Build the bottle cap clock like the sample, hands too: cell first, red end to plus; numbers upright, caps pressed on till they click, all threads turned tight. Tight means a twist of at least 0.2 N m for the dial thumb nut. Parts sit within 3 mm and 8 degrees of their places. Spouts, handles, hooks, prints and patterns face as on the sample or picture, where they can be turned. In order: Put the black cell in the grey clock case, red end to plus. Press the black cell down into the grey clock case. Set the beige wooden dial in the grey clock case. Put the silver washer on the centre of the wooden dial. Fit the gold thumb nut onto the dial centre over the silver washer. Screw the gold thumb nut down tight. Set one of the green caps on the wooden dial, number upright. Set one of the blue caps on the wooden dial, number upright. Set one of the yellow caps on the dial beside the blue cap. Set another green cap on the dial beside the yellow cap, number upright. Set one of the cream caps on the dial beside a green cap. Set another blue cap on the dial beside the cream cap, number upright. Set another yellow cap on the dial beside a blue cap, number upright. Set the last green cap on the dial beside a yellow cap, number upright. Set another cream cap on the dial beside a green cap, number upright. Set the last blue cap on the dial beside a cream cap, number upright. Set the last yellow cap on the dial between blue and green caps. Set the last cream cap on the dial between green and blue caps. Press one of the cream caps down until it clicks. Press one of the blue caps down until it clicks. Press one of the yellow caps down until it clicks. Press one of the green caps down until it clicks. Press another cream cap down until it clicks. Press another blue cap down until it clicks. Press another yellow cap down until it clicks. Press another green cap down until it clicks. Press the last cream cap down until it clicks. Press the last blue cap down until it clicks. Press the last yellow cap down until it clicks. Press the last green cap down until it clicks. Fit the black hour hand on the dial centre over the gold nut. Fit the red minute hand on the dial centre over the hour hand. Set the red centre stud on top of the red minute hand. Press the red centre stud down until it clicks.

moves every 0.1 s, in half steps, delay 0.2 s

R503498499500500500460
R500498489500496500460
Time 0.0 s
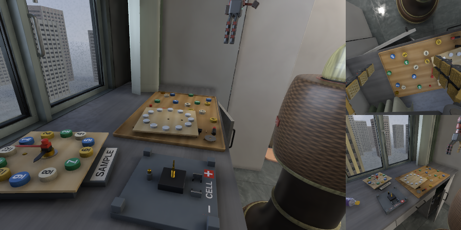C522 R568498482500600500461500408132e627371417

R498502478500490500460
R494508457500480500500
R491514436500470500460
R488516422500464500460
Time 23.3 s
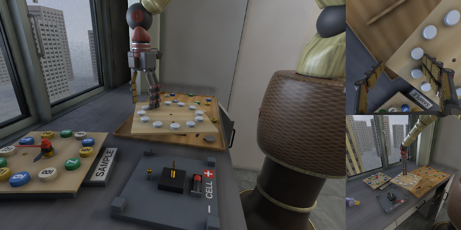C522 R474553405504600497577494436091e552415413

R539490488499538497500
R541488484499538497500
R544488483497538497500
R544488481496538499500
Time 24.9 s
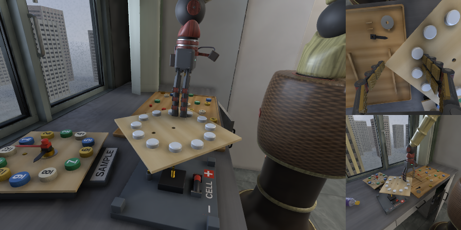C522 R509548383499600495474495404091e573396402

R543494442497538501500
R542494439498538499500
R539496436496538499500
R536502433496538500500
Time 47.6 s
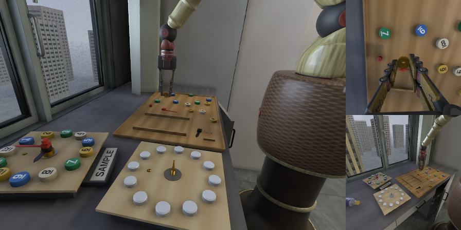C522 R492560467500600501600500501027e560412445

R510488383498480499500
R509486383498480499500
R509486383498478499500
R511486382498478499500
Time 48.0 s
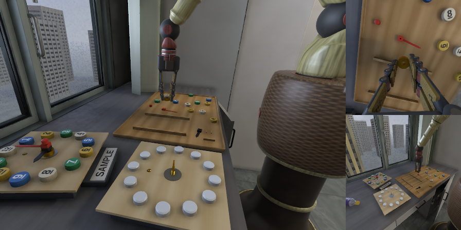C522 R494558443500600501599500516027e561408431

R511486382498478499500
R510486383497478501500
R510488383497478501500
R510486383498478499500
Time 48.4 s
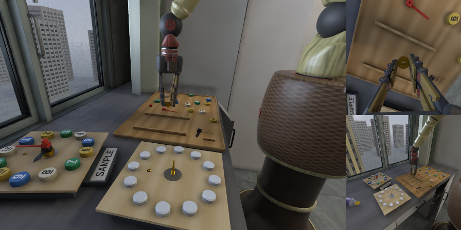C522 R495556418500600501595500531027e563405418

R509486383498478499500
R509486383498478499500
R510488383497478501500
R509486381497478501500
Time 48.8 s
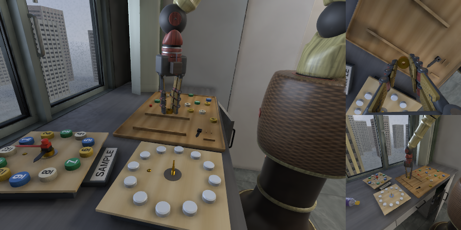C522 R497554394500600501589500546027e564404405

R509484383497478501500
R509484383498480499500
R510488383498480499500
R510488383500478500500
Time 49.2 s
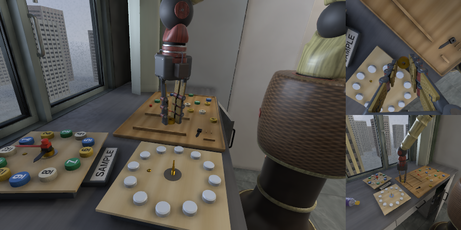C522 R498552369500600500581500559027e566404392

R510490385499478502500
R510498396497480501500
R508508415498484499500
R505516446
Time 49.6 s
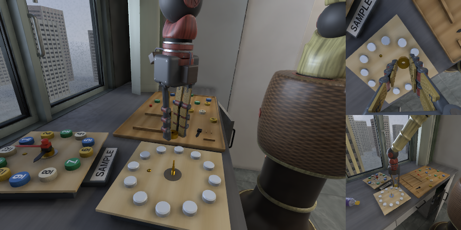C522 R500550345500600501571499571027e568407380

R504518474497496501500
R503512493
hold
hold
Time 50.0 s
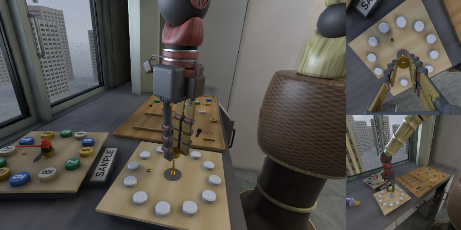C522 R501554331500600501565499576027e567412373

hold
hold
R501496503
hold
R503496503
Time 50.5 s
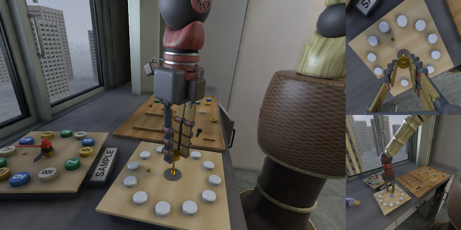C522 R501554331500600500565500576027e567412372

hold
hold
hold
R502504501
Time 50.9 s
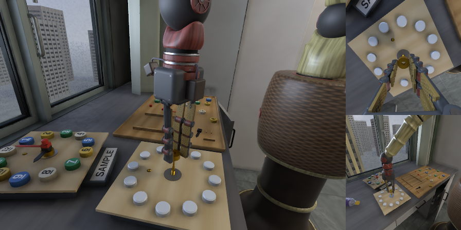C522 R501555332500600500565500576027e567412373

R504514501
R504522501
R502524501
R502524501
R504524501
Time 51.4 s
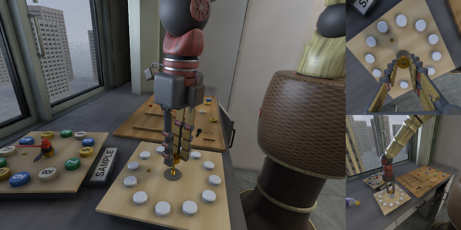C522 R501558332500600500565500576027e566414372

R504520501
R504516501
R504512501
R502510501
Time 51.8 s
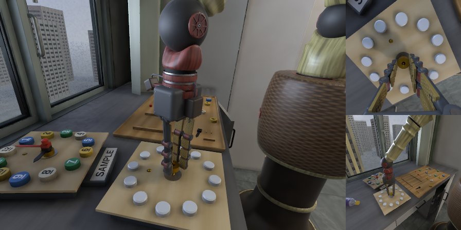C522 R501563332500600500565500576027e564418371

R502506501
hold
hold
R502502501500516500500
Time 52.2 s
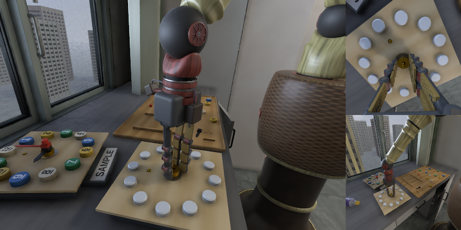C522 R501566332500600500565500576027e564419370

R504502501500536500500
R504502501500568500500
R504502501500596500500
R504502501500612500500
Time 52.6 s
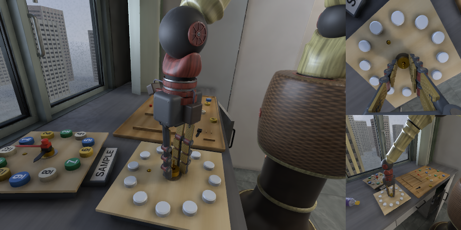C522 R501566332500600500573500568027e563419370

R504502501500616500500
R504502501500616500500
R504502501500616500500
R506502502500616500500
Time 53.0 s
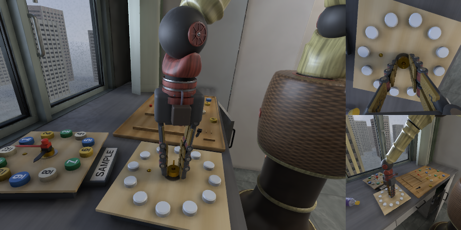C522 R501566331499600500600501502027e563419370

R506502502500616500500
R506502502500616500500
R506502502500616500500
R506502502500616500500
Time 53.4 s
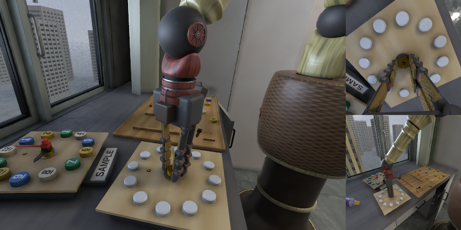C522 R501566332499600500570501429027e563420370

R506502500500616500500
R506502500500616500500
R506502500500616500500
R506502500500616500500
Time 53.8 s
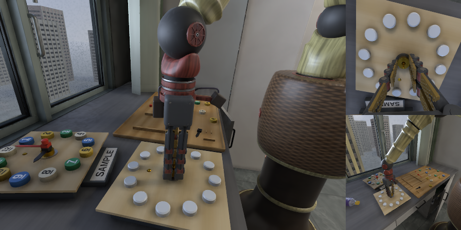C522 R501566332500600500497500400027e563420370

R507502499500616500500
R507502499500616500500
R507502499500614500500
R507502499500614500500
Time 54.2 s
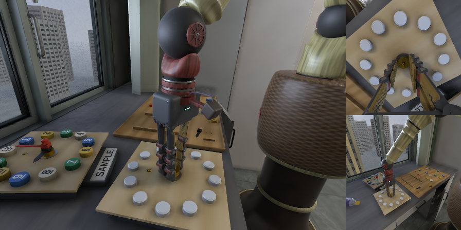C522 R501566332500600500425500434027e563420370

R505502498500616500500
R505502498500616500500
R505502498500612500500
R505502498500592500500
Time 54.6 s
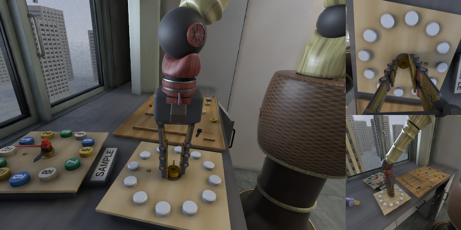C522 R501566332500600500400500509027e563420370

R505502498500566500500
R503498497500536500500
R503496499500514500510
R503496499500504500508
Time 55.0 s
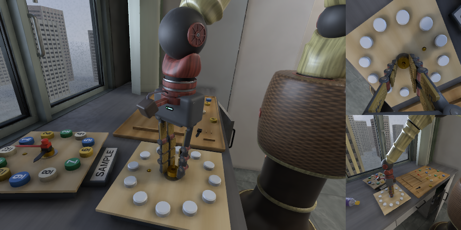C522 R502566332500600500426500567027e563420370

hold
hold
R503496499
hold
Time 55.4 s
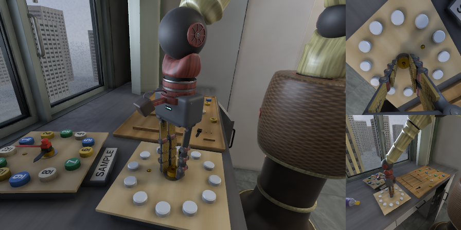C522 R502566332500600500430500572029e563420370

hold
hold
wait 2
R502496501500484500500
R501496503500466500500
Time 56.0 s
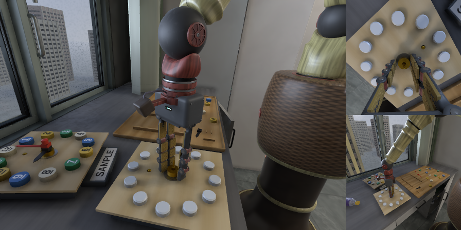C522 R502566332500600500430500572036e564420370

R501496503499434502500
R502496501497408501500
R502496501498392499500
R502496501500390500500
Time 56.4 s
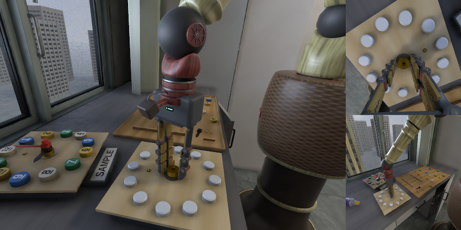C522 R501566332500600500415500553035e563420371

R502496501500390500500
R504496501500390500500
R503496503500390500500
R503496503500390500500
